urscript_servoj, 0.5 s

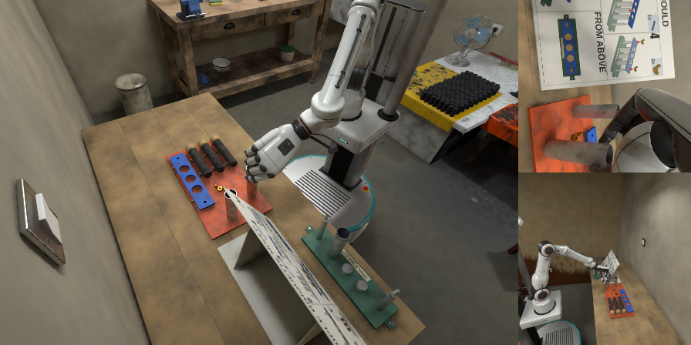R joints -22 13 116 -88 40 41, 662 71 132, 20 -62 -76, 95 31 0, 15, tips 22 39 176, 23 89 178, 9 63 91, -14 59 81, -31 59 73. Torso joints 466. Base. Camera 1067 513 782, -47 -48 -74, -74 68 3
servoj([-0.3825, 0.2221, 2.0254, -1.5425, 0.7039, 0.7166])
rq_move(226)
set_thumb([0.022, 0.039, 0.176])
set_index([0.023, 0.089, 0.178])
set_middle([0.009, 0.063, 0.091])
set_ring([-0.014, 0.059, 0.081])
set_little([-0.031, 0.059, 0.073])
set_torso([0.466])
set_base([0.000, 0.000, 0.0000])

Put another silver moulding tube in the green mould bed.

servoj([-0.5324, 0.2331, 1.8948, -1.4013, 0.8185, 0.5318])
rq_move(253)
set_thumb([0.024, 0.064, 0.169])
set_index([0.026, 0.065, 0.170])
set_middle([0.009, 0.064, 0.090])
set_ring([-0.014, 0.061, 0.079])
set_little([-0.031, 0.060, 0.072])
set_base([0.000, 0.000, 0.0002])
